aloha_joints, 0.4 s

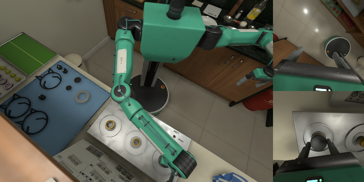R joints 82 0 -75 47 73 -95 62, 745 20 116, 1 -1 -100, -28 -96 1, 58. L joints 103 105 -81 130 -79 108 -153, 312 505 245, 0 0 -100, 0 -100 0, 110. Torso joints 610. Base. Camera 726 -186 833, -46 4 -89, -6 100 7
[1.794, 1.833, -1.414, 2.269, -1.372, 1.891, -2.678, 1.00, 1.426, -0.004, -1.301, 0.820, 1.266, -1.663, 1.076, 0.53, 0.610, 0.000, 0.000, 0.000]

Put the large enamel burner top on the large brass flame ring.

[1.794, 1.833, -1.414, 2.269, -1.372, 1.892, -2.678, 1.00, 1.426, -0.004, -1.301, 0.819, 1.265, -1.666, 1.075, 0.68, 0.610, 0.000, 0.000, 0.000]
